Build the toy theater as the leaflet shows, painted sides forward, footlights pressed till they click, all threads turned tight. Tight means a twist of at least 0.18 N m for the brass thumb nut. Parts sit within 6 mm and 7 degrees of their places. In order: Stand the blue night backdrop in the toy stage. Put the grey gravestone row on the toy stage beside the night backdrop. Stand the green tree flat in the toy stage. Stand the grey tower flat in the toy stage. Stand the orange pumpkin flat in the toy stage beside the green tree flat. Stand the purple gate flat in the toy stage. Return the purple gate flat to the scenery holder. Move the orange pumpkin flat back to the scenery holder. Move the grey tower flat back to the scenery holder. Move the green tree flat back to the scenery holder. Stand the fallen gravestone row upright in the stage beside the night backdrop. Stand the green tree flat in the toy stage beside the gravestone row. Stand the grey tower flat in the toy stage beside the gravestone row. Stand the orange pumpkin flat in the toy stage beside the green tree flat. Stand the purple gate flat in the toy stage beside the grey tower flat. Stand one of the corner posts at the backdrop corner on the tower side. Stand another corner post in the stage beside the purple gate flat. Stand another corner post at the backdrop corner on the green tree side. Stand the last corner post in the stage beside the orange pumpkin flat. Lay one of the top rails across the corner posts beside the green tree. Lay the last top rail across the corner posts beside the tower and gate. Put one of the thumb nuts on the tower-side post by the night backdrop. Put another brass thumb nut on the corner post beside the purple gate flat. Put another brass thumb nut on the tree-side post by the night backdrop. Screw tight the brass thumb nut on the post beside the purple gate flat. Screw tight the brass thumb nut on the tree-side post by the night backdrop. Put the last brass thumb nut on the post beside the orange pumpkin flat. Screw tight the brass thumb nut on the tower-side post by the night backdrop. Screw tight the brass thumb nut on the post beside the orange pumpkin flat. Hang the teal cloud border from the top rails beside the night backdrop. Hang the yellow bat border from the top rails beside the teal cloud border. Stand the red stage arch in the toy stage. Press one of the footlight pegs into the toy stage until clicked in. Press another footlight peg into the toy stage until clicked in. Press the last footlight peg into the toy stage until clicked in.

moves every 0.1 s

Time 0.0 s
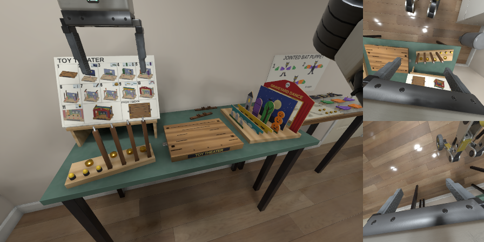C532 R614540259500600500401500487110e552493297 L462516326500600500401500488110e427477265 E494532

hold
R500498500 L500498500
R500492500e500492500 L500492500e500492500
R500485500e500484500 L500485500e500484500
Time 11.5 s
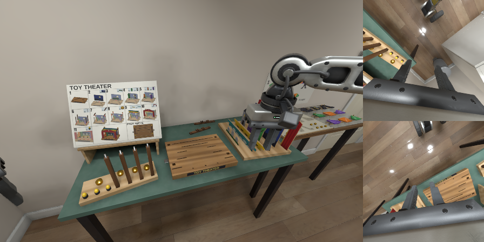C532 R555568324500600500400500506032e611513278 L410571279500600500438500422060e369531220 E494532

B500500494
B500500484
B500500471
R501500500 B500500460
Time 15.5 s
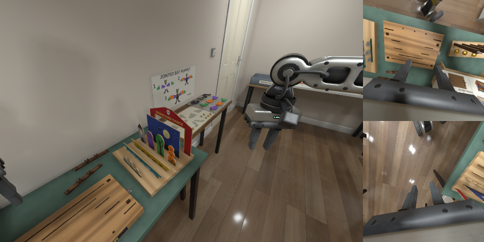C532 R555568324500600500400500505032e612513275 L410571278500600500438500421060e369531222 E493532

L499500500 B517501559
R499500501 B519501566
B521501571
B522502575
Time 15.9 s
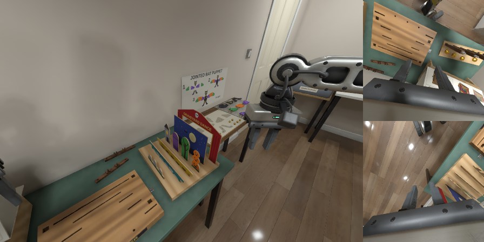C532 R555568324500600500400500505032e613513274 L409571278500600500439500421060e369531223 E493532

B522502578
R499500500 B523502580
L500500499 B523502581
B523501579
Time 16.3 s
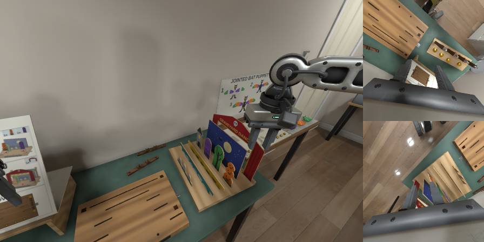C532 R555568324500600500400500505032e613513274 L409571278500600500438500421060e369531223 E493532

B522501576
B520501572
B519502567
B517501560
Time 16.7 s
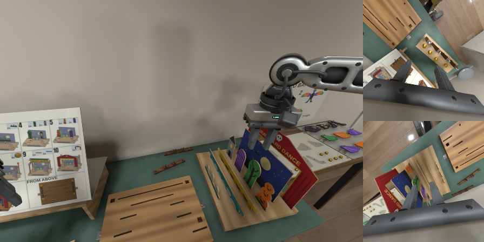C532 R555568324500600500400500505032e612513275 L409571278500600500438500421060e370531222 E494532

B515501552
B512501544
R501500499 L501500500 B510500535
B507500525
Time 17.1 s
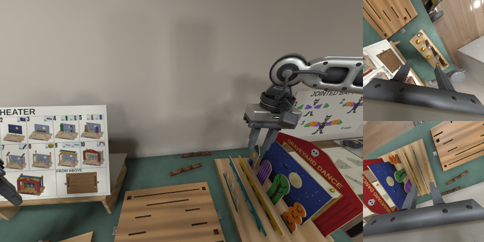C532 R555568324500600500400500505032e612513277 L410571278500600500438500421060e370531221 E494532

B504500514
R501500499
R501499499 L500500500
hold
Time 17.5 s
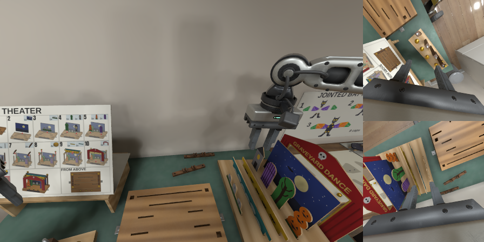C532 R555568324500600500400500505032e611513278 L410571278500600500438500421060e369531221 E494532

hold
hold
E502505
E508526
E517553
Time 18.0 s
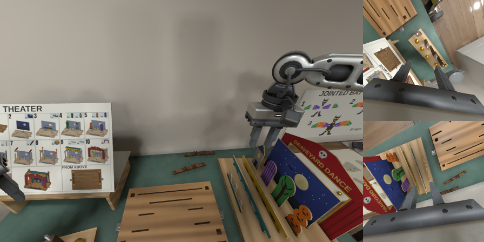C533 R556568323500600500400500506032e612512277 L410571279500600500438500422060e369530222 E494533

E523574
E523574
E517553
hold
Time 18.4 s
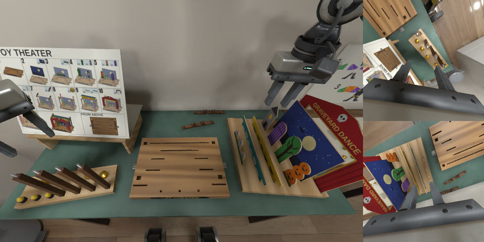C550 R565561321500600500401500515032e616506270 L415564291500600500431500428060e369523237 E499550

hold
hold
hold
hold
hold
